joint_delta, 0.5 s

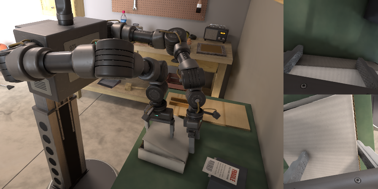R joints 104 -1 -117 96 -60 4 93, 506 -2 943, 12 5 -99, -99 -6 -12, 96. L joints 94 5 -117 68 -53 7 -20, 650 52 905, 19 -16 -97, 3 -98 17, 110. Torso joints 763. Base. Camera 726 -652 1525, -38 78 -50, 89 45 4

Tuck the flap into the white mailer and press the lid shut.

R474495493431501580448509 L500500500501497506498501 B500500500
